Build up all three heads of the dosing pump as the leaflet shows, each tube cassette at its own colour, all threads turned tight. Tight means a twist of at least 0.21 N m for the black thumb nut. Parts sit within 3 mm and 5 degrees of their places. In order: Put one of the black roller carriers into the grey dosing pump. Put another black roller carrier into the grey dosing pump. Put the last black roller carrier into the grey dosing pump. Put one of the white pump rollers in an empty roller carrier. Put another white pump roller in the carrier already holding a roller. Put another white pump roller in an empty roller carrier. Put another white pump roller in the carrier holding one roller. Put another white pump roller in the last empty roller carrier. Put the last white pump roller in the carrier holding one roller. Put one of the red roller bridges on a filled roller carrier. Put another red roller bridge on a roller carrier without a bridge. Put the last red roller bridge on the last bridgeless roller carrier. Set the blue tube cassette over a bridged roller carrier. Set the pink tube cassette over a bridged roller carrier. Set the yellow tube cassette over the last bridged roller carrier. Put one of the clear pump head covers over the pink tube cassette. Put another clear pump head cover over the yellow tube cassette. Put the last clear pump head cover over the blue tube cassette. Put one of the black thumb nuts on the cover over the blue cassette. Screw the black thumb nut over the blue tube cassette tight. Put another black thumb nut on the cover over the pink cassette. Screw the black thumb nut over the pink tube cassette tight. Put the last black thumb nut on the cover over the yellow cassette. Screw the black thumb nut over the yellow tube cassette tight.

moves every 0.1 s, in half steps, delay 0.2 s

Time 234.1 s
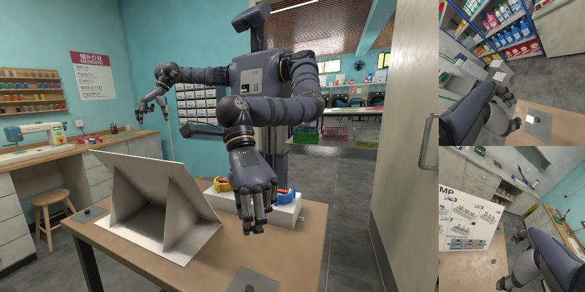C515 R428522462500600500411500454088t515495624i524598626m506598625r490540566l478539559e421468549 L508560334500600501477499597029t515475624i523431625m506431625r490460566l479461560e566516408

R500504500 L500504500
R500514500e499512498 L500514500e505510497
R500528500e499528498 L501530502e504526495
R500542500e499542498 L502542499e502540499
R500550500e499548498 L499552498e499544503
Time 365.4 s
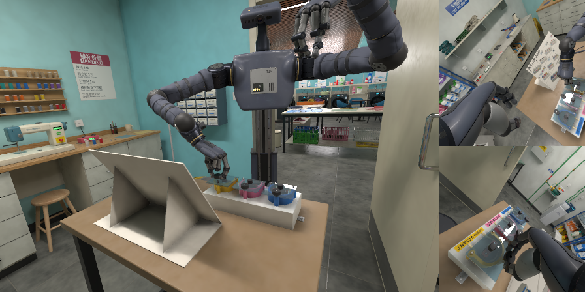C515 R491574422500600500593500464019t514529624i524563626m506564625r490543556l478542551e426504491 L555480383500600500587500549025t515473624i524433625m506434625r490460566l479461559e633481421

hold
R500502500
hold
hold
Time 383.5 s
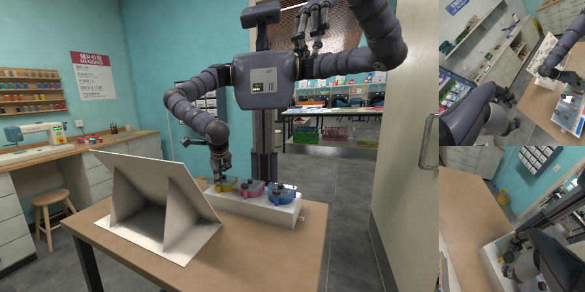C515 R492577422500600501502499600036t515521625i523572626m507573625r491540566l479539559e454504457 L555480383500600500587500549025t515473624i524433625m506434625r490460566l479461559e633481421

Rt499505500i500494500m500495500
Rt499500500i500494500m500495500
Ri500494500m500495500
Ri500499500m500494500
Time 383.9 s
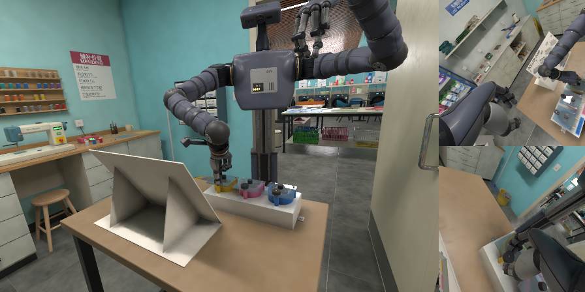C515 R492577422500600501502499600024t515527625i523565626m507566625r491540566l479539559e454504457 L555480383500600500587500549025t515473624i524433625m506434625r490460566l479461559e633481421

Rt501508498i500496499m499498499
Rt502522493i499490496m499493496r499500498l500501498
Rt503529490i498486495m499490494r499500497l500500497
R500500500500504500500t503526491
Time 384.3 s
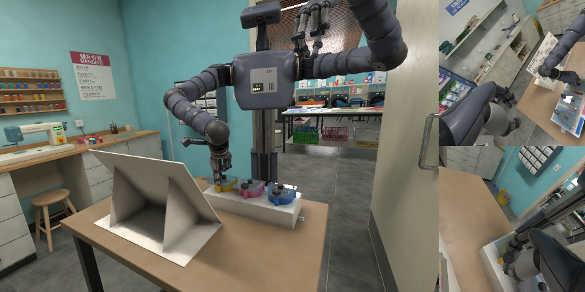C515 R492577422500600501502499600021t515527624i524563626m506563625r490540565l479539559e454504457 L555480383500600500587500549025t515473624i524433625m506434625r490460566l479461559e633481421

R500498500500534500500m500489496r500500497l501500497
R500498500498572501500r500500497
R503498501498590501500t504528490i497485495m499487495l501501498e455508538
R503498501499590498500t507531488i497485494m498484492r500501497l500500498
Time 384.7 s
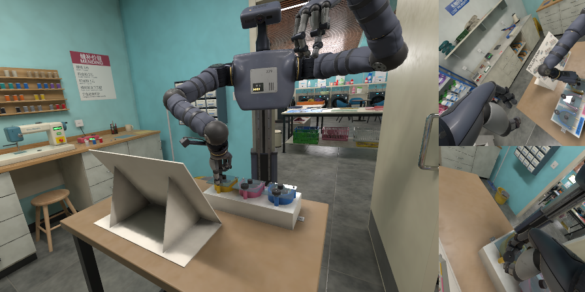C515 R492578422499600501528500596019t512529624i524562625m507564625r490540561l479539555e451506460 L555480383500600500587500549025t515473624i524433625m506434625r490460566l479461559e633481421

R504498498499560498500t511534486i497485494m498481491l500500498
R505498497t514534486r500501497l500500498 L506500499
Rt516533486l500501498
Rt517533486i496486494r500501498
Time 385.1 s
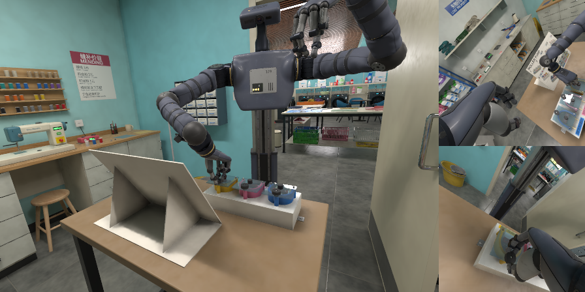C515 R491578422500600501565500576016t506531623i525559625m506564625r490541559l479540553e444507466 L555480384500600500587500549025t515473624i524433625m506434625r490460566l479461559e633481421

Rt514527490i497488495m500485493
Rt505511498i498495499m500494498r500500501
R504498498499502498500t499500500i500501500m500501500l500499501 L500500500
R504498498t499498500i499502500m499502500
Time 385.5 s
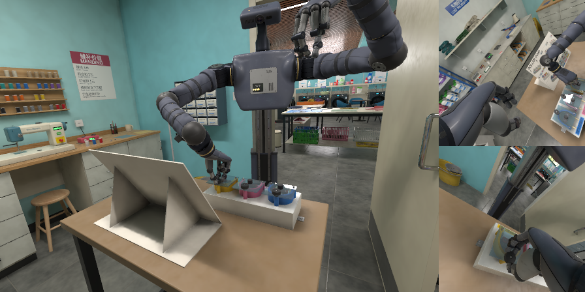C515 R491578422500600501566500575016t508531623i526559625m506564625r490542557l478541552e444507466 L555480383500600500587500549025t515473624i524433625m506434625r490460566l479461559e633481421

Rt500497500i500503500m500503500
Rt500496500i500504500m500504500
Rt504492500i499510500m500507500r500500502l501500502
Rt506494501i499511500m500505500r500498503l501498503
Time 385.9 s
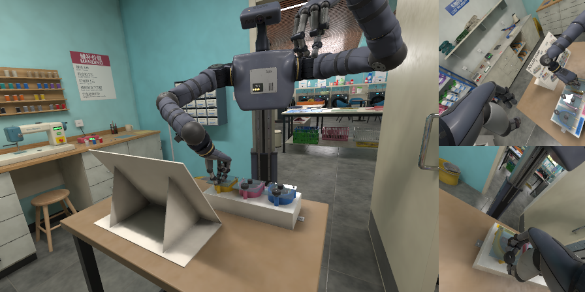C515 R492577422501600500567499575022t506528624i526563625m506567625r490541558l478540553e444507466 L555480383500600500587500549025t515473624i524433625m506434625r490460566l479461559e633481421

Rt507496501i498507500r500499506l501499505
Ri499502500
R498500501500494500500t503500500i499499500l500501503
R500500500500464500500r500500502
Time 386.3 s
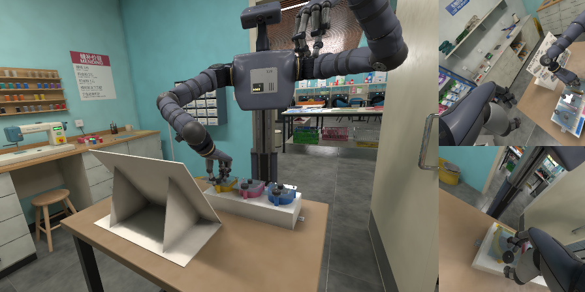C515 R492577422501600500566499575037t513521624i524573625m506572625r490540563l479538557e444507466 L555480383500600500587500550025t515473624i524433625m506434625r490460566l479461559e633481421

R503500501500428500500r500500502l500500501e542490459
R504500500501410502500l500500501
R500500500501410502500m501501500
R499502503501440502500
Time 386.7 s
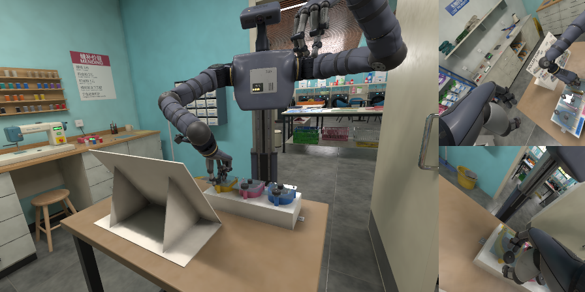C515 R492577422501600500528500596035t515521624i524572625m505571625r490540566l479539559e451505460 L555480383500600500587500549025t515473624i524433625m506434625r490460566l479461559e633481421

hold
hold
Rt500503500i500497500m500497500
Rt500505500i500495500m500495500
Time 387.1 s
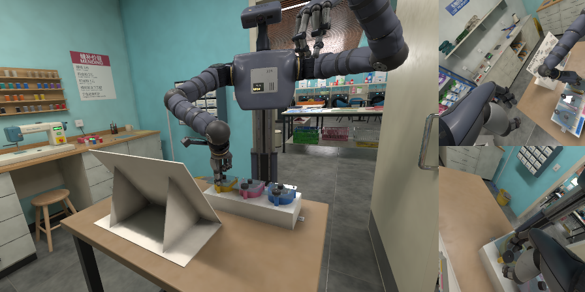C515 R492577422500600501502499600036t515521624i524572625m506572625r490540566l479539559e454505457 L555480383500600500587500549025t515473624i524433625m506434625r490460566l479461559e633481421

R502500499m500495500
Rt500504500i500495500m500495500
Rt500504500i500495500m500495500
Rt500504500i500495500m500495500
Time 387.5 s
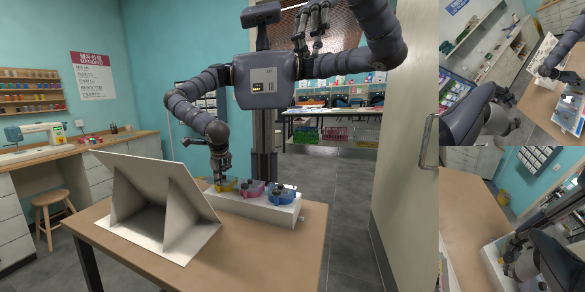C515 R492577422500600501502499600027t515526624i524568625m506567625r490540566l479539559e454505457 L555480383500600500587500549025t515473624i524433625m506434625r490460566l479461559e633481421

Rt500499500i500495500m500495500
Rt501505499i499498499m500498499
Rt502519494i498492497m499492496r500501498l500501498
Rt504532488i498486495m499487493r500500497l501500497
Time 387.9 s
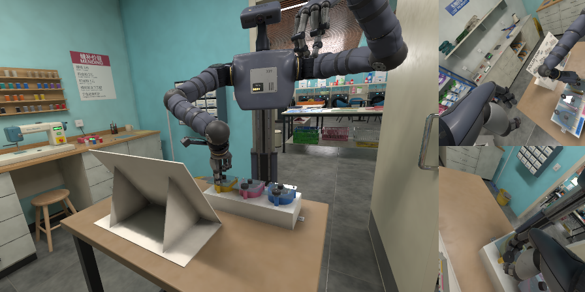C515 R492577422500600501503499600021t515527624i524564625m506563625r490540566l479539559e454505457 L555480383500600500587500549025t515473624i524433625m506434625r490460566l479461559e633481421

R500500500500502500500t504534486i498483494m499485493l501501497
R500500500500522500500t505533486m500485493r500500497l501501498
R498498501500546500500i497482494m500484493r500500497l500500498e479500516
R498498501499558498500m499484493l500500498
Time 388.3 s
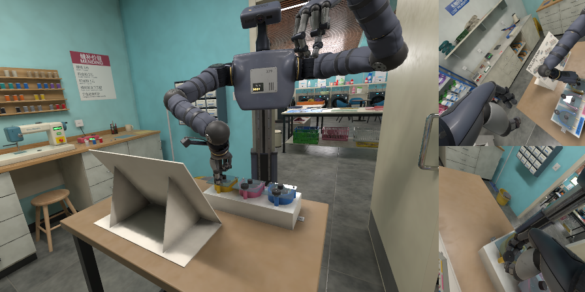C515 R492578422500600501509499600017t513530624i525563625m506562625r490540563l479540556e454505457 L555480383500600500587500549025t515473624i524433625m506434625r490460566l479461559e633481421

R500500500500558500500t509533486i496484494r500500497l500500498
R502500499500540500500
Rt515533486m499482491r500501497l500501498
hold
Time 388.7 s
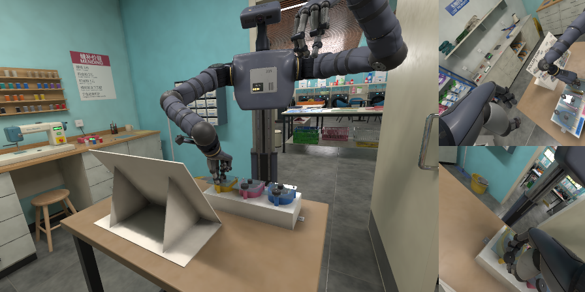C515 R491577422500600501545499590017t507530623i524561625m506563625r490540559l479540554e449506462 L555480383500600500587500549025t515473624i524433625m506434625r490460566l479461559e633481421

hold
R502500499498536501500t517534485r499501498l500501498
R502500499498564501500e461502537
R502498499499550498500
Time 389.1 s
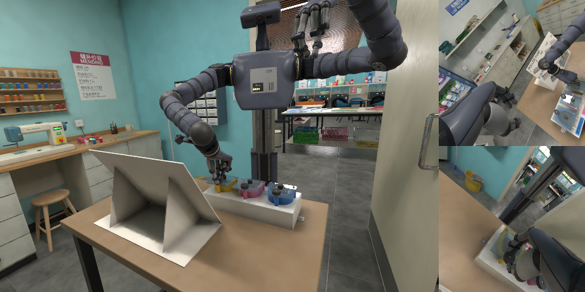C515 R492577422500600501554500584017t508530623i524561625m508563625r490541557l478541552e447507464 L555480383500600500587500549025t515473624i524433625m506434625r490460566l479461559e633481421

R502498499499520498500t518534485r500502499
hold
hold
R502500499500528500500t519534484m497481491
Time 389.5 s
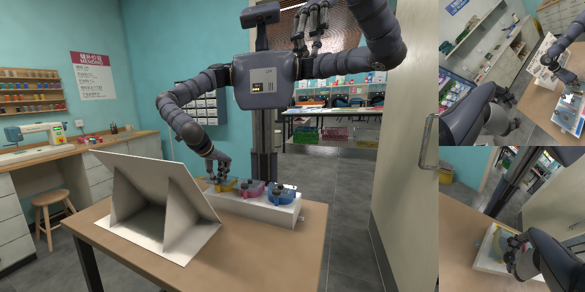C515 R492577422500600501571499571017t508530623i524561625m508563625r490543556l478542551e443507467 L555480383500600500587500549025t515473624i524433625m506434625r490460566l479461559e633481421

R502500499500552500500
R502498499499540498500t520535484
R501498502499516498500i496483493m500485493
Rt514534485
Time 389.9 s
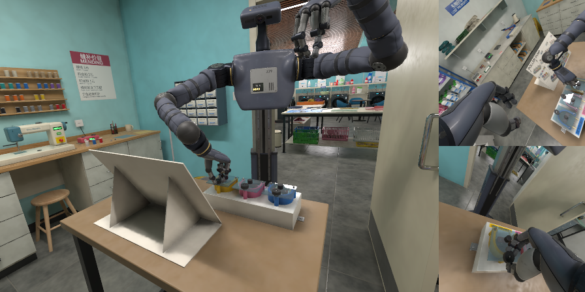C515 R491577422501600501585499552016t516530624i525562625m504562625r490543556l478542551e439507472 L555480383500600500587500549025t515473624i524433625m506434625r490460566l479461559e633481421

hold
hold
hold
Rt508525490i497487495m501488494
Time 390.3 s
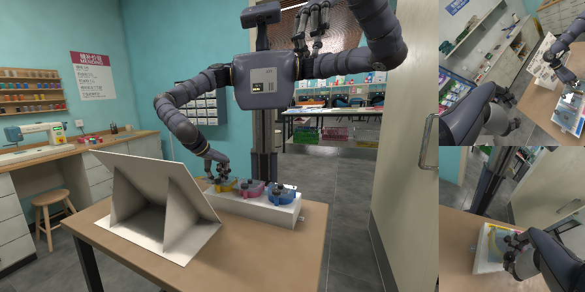C515 R491577422501600500585499552016t516530624i525562625m504562625r490543556l478542551e439507472 L555480383500600500587500549025t515473624i524433625m506434625r490460566l479461559e633481421

Rt503509498i499496499m501496499
Rt500499500i500501500m500501500
Rt500498500i500502500m499502500
Rt501497500i500504500m499503500
Rt501497500i500504500m499504500
